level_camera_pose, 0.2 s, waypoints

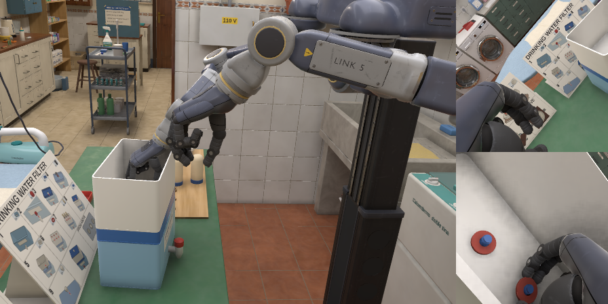R -210 544 1076, 5 100 8, -97 7 -22, 27, tips 15 25 124, 24 66 124, 6 68 125, -10 42 57, -22 41 52. L -36 270 647, 0 100 1, 97 0 -25, 20, tips 15 -30 124, 24 -65 126, 6 -65 126, -10 -40 66, -21 -39 59. Base. Camera 740, 2 37 93, 100 -6 0
R448636519505600508403507478027t500500500i500500500m500500500r500500500l500500500 L491567412500600501597500475020t500500500i500500500m500500500r500500500l500500500 B500500500

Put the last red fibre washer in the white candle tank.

R448636519505599509403507477034t500497500i500504500m500503500l501499500
